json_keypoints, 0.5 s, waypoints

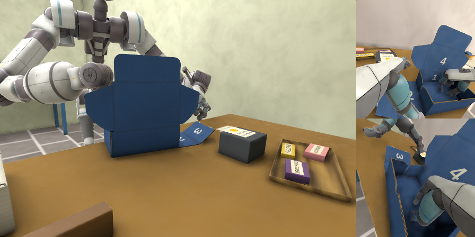R 727 -45 23, 0 0 -100, 72 69 0, 9, tips 21 35 152, 24 76 153, 9 54 89. L 712 163 100, 0 -75 -66, -100 3 -4, 119, tips 21 44 130, 29 -160 131, 6 -161 131. Base. Camera 1387 -275 276, -82 52 -24, 53 85 4
{"right": {"points": [727.0, -44.1, 142.6, 716.6, -54.7, 22.6, 737.6, -34.4, 22.5], "thumb": [21.4, 35.4, 152.5], "index": [24.1, 76.1, 153.4], "middle": [8.9, 53.6, 89.2]}, "left": {"points": [711.8, 253.0, 179.9, 642.7, 165.6, 97.3, 781.5, 160.8, 103.2], "thumb": [21.3, 44.4, 130.0], "index": [29.5, -159.5, 130.7], "middle": [5.7, -160.6, 131.4]}, "base": [0.0, 0.0, 0.000]}

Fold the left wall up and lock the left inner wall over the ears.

{"right": {"points": [726.1, -44.9, 128.6, 712.7, -58.5, 8.4, 741.6, -30.6, 8.7], "thumb": [21.5, 31.8, 153.7], "index": [21.5, 86.8, 154.9], "middle": [8.9, 54.9, 93.3]}, "left": {"points": [713.5, 252.6, 178.4, 644.1, 165.2, 96.1, 782.9, 160.4, 101.6], "thumb": [21.3, 42.4, 133.0], "index": [28.4, -157.0, 133.7], "middle": [5.7, -152.1, 134.9]}, "base": [-0.3, 0.0, 0.000]}
